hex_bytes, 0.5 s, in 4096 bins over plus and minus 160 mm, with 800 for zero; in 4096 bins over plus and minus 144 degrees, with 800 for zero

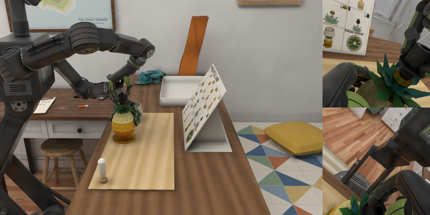R -171 444 1215, 0 100 0, -100 0 -8, 18, tips 9 27 124, 23 58 125, 6 62 125, -10 40 63, -21 39 57. L -166 553 1225, -14 47 -87, -99 0 15, 92, tips 15 10 124, 22 -95 126, 5 -98 126, -12 -97 122, -28 -93 107. Base. Camera 650, 0 38 93, 100 1 0

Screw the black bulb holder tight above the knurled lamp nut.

8038018057FE801898FBE8408067F480780D8058047EC7F28038067CF7FD8017D7801800801800800800340800800800800800800800800800800800800800800800800800800
